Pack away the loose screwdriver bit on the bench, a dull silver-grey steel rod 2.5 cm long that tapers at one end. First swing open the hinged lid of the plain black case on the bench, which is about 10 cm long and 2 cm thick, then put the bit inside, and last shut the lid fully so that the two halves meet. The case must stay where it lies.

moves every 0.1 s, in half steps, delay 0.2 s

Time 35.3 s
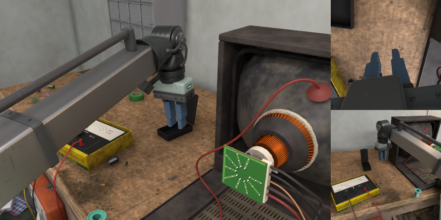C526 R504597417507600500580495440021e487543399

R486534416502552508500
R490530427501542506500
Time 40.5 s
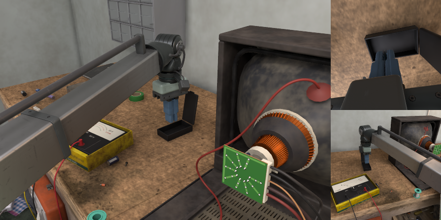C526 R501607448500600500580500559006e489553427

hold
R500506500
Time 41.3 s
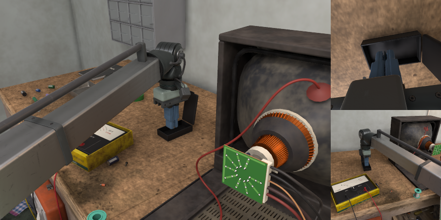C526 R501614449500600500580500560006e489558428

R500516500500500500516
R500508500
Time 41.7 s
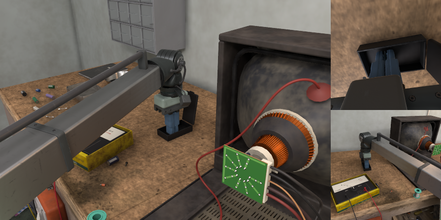C526 R501618449500600500580500560006e489563427

hold
hold
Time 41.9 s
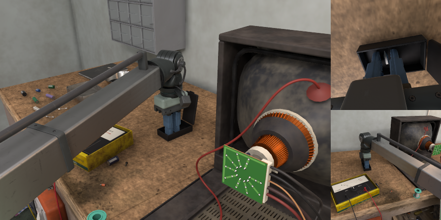C526 R501619449500600500580500560021e489563427

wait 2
R500492500
R500480500
R503460501
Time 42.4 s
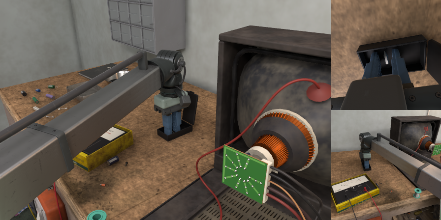C526 R501619449500600500580500560022e489563427

R504444502502500499500
R512426509504500495500
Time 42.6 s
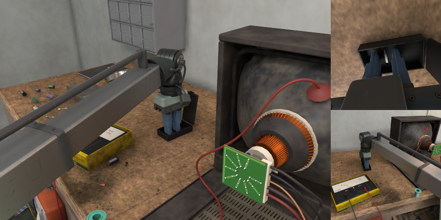C526 R501617449500600500580500560022e489561427

R520414514505500493500
R528408521507500492500
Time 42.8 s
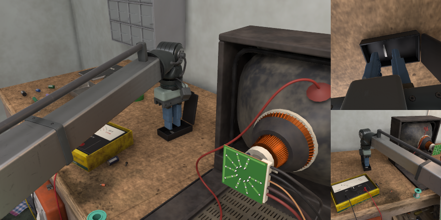C526 R502611449501600500580499560022e489556427

R533408525509500488500
R541416532511500487500
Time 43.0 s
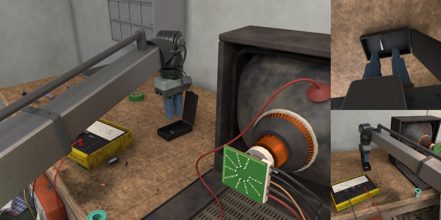C526 R504602450503600502580496560022e490548428

R549434537510500485500
R555464540509500488500
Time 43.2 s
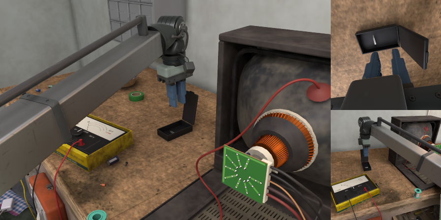C526 R507593453507600505580491559022e491540429

R549496537507500492500
R532516523502500496500
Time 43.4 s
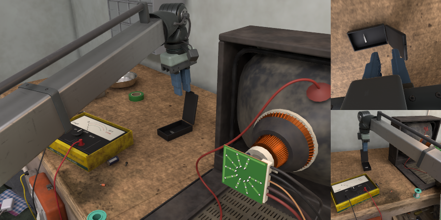C526 R512586456512599509579485559022e493533430

R512520509
hold
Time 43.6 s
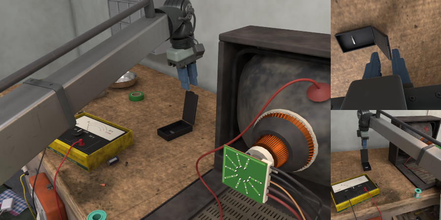C526 R517584460515598511579481559022e496533433

R499506498
hold
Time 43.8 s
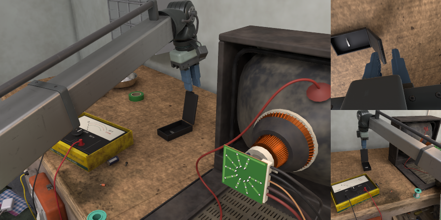C526 R519586462515598511579481559022e497535434

hold
R497508499499500503500
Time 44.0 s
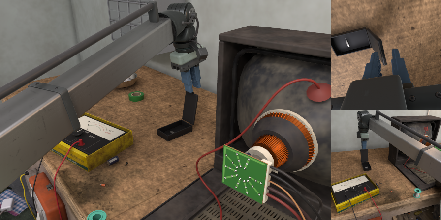C526 R519587462515598511579481559022e497535434

R494516497496498505500
R488522491492498509500
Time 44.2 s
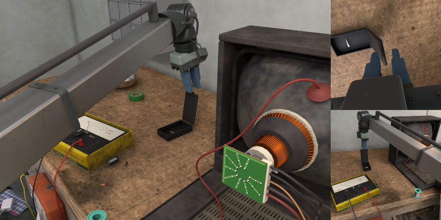C526 R519587462515598511579481559022e497535434

R480520486490500515500
R482516485492500514500
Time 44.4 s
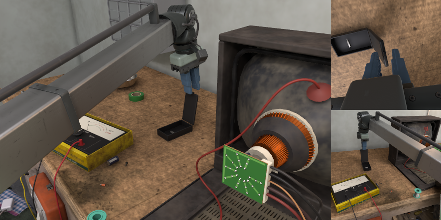C526 R518589461514599510579483559022e498537434

R487508489493500508500
hold
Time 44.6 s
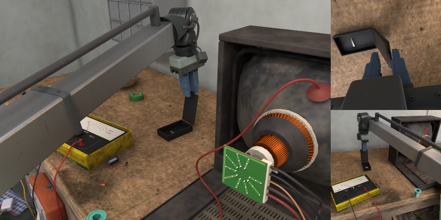C526 R516591460509599507579489560022e498538435

hold
hold
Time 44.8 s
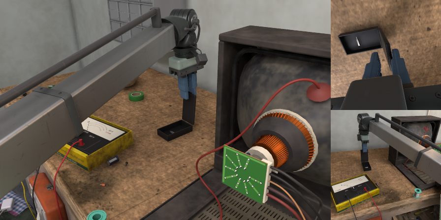C526 R515592459506600504580493560022e499539435

R500500500500500500478
hold
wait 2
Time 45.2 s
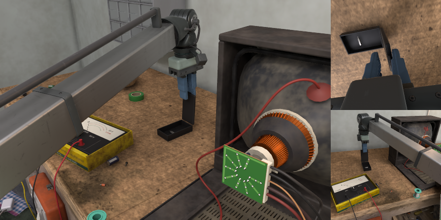C526 R515592458505600504580494560022e499539435

hold
hold
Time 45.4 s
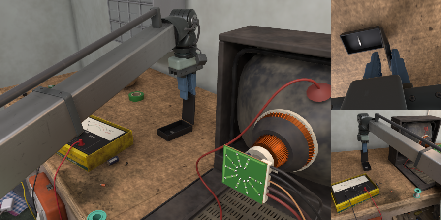C526 R515592458505600504580494560016e499539435

hold
hold
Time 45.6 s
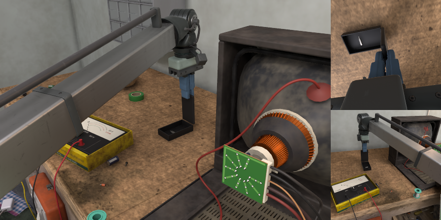C526 R515592458505600504580494560007e499539435

R499500498
R496500498502500496500
R492500493508500491500
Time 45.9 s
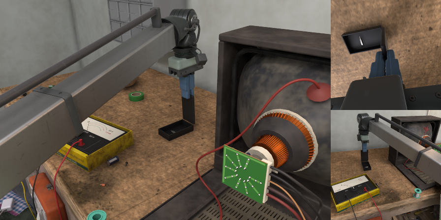C526 R515592458505600504580494560006e499539435

R486502492513500483500
R483502487516500479500
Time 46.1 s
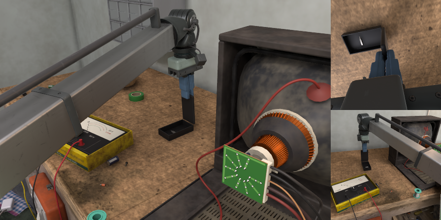C526 R514592458507600505579491560006e498539435

R480504486518500476500
R482504485518500476500
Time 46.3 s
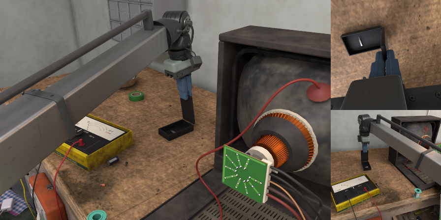C526 R513592457514599510579483559006e494539431

R481506488518500476500
R483506487518500476500
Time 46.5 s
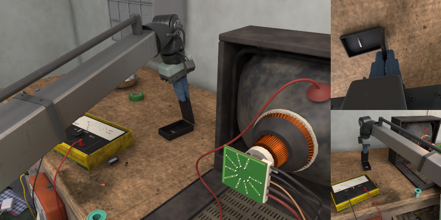C526 R511593456522596517577472558006e488541426

R483506487517500477500
R485506490514500480500
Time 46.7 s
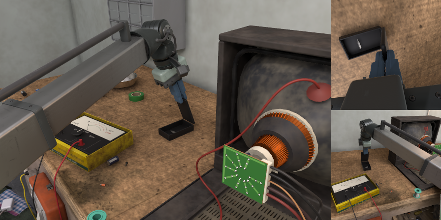C526 R509593454530593523574462556006e481543421

R490506494510500485500
R495504496507500492515
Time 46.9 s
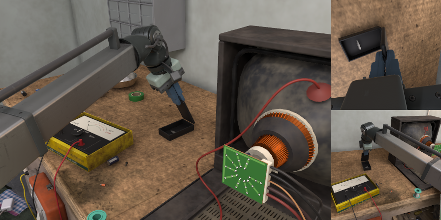C526 R507594453538588528570453553006e475546416

hold
hold
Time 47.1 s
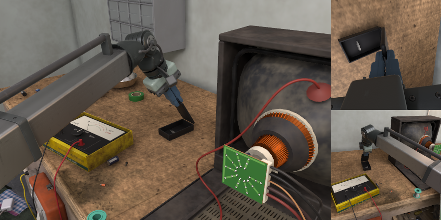C526 R506594452542585531568448552006e471549413

hold
hold
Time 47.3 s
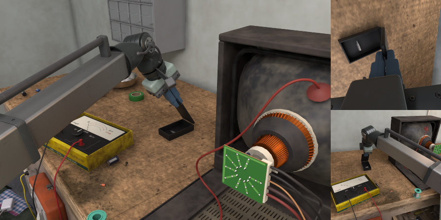C526 R506594452542585532568447551010e470549412

hold
R496502498
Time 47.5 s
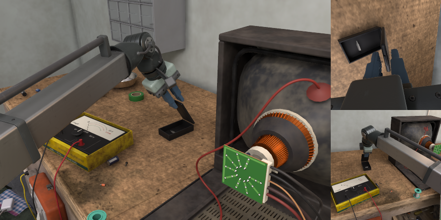C526 R506594452542585532568447551021e471549412

R488508491498500501500
R476520482496500505500
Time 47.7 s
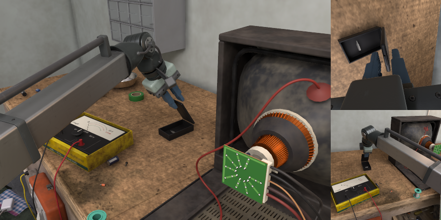C526 R506595452542585532568447551021e470549412

R462534471493500508500
R457544469491500512500
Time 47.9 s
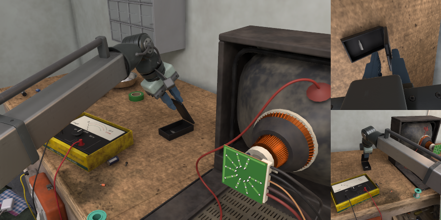C526 R505596451542585531568448552021e470550411

R461552472491500512500
R474550483493500511500
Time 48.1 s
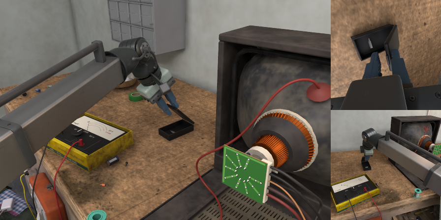C526 R500599448539588529570452553021e468552410

R483542487493500508500
R492530493495500507500
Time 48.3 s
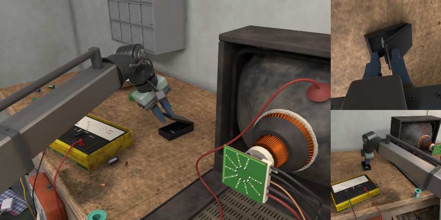C526 R497605445535590526572457554021e466555408

R494526497497500506500
R496524498498500504500
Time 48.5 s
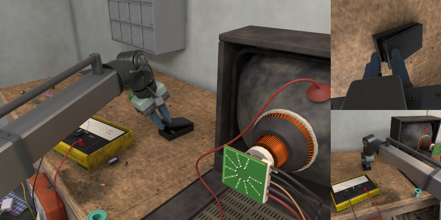C526 R495609444532591524573460555021e466558408

R496520498497500502500
R499514498
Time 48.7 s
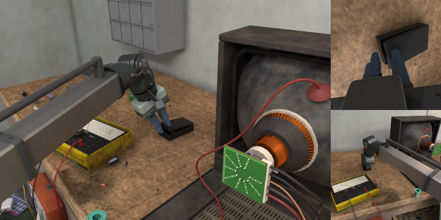C526 R495611444530592523574462556021e466560408

hold
hold
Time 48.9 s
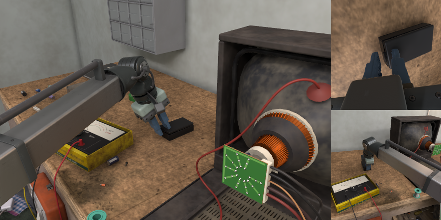C526 R495613443530593522574463556021e466562409

R500492500
R497482499500500500540
R494464497499500503540
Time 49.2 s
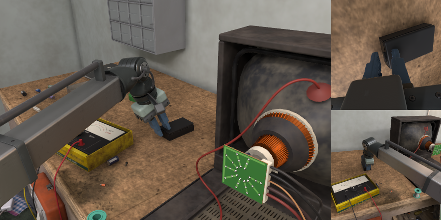C526 R495614443530593522574463556021e466562409

R493450495498500504540
R491432492495500507540
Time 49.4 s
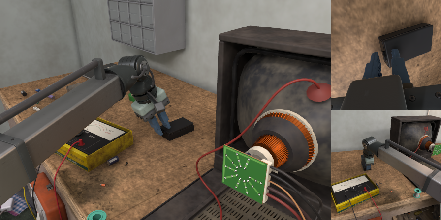C526 R494612443530593522574463556021e466561409

R488422491493500511540
R488428491491500512540
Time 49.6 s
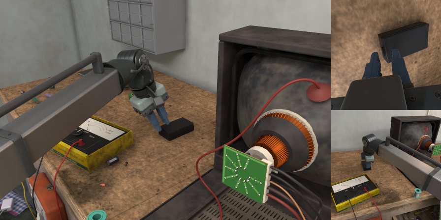C526 R494607443529593521574464556026e466556408

R492438493493500511540
R493456495493500508540
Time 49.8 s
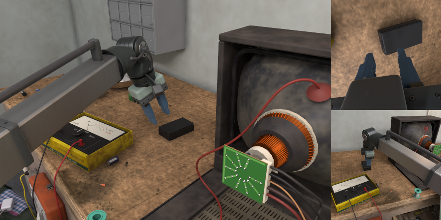C526 R492599442525595519576469557044e467548409

R496474498496500505500
R497490499
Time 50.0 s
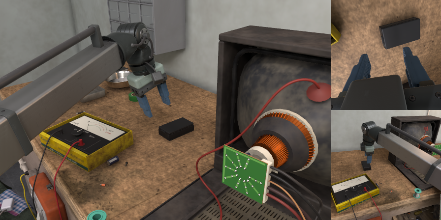C526 R491592441521596516577473558062e468542410

hold
hold
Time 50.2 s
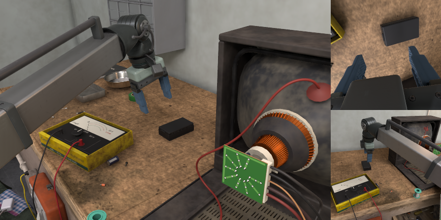C526 R491589441519597515577476559080e468538411

hold
hold
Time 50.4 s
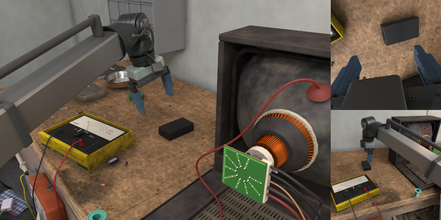C526 R491589441519597514577476559093e468538411

hold
hold
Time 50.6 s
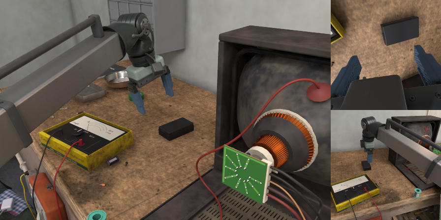C526 R491589441519597514577476559093e468538411

hold
hold
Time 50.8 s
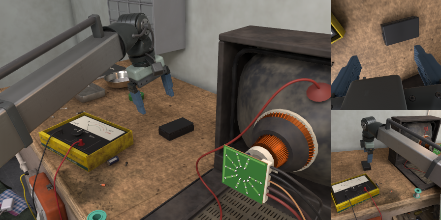C526 R491589441519597514577476559093e468538411

hold
hold
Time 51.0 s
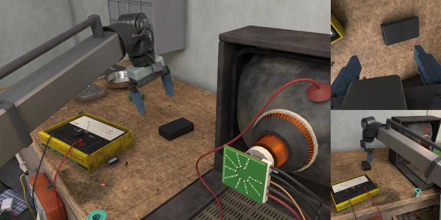C526 R491589441519597514577476559093e468538411

hold
hold
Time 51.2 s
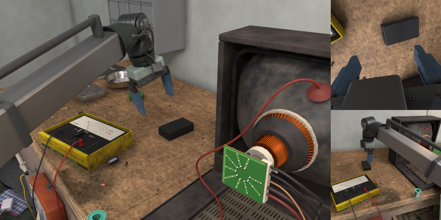C526 R491589441519597514577476559093e468538411

done
